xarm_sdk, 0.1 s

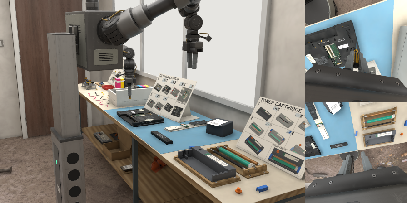R 448 -291 1242, 0 0 -100, 0 -100 0, 30. L 455 457 954, 0 0 -100, 51 86 0, 14. Base. Camera -498 -1609 1457, 47 85 -24, 88 -48 0
right.set_servo_cartesian([448.2, -291.2, 1241.6, 180.0, -0.1, -0.3])
right.set_gripper_position(231)
left.set_servo_cartesian([454.8, 457.2, 954.2, -180.0, 0.1, 149.3])
left.set_gripper_position(105)
base.move(0.0, 0.0, 0.0)

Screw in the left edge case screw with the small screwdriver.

right.set_servo_cartesian([449.1, -290.3, 1241.4, 180.0, -0.1, -0.3])
left.set_servo_cartesian([454.4, 456.5, 950.1, -180.1, 0.1, 117.7])
left.set_gripper_position(0)
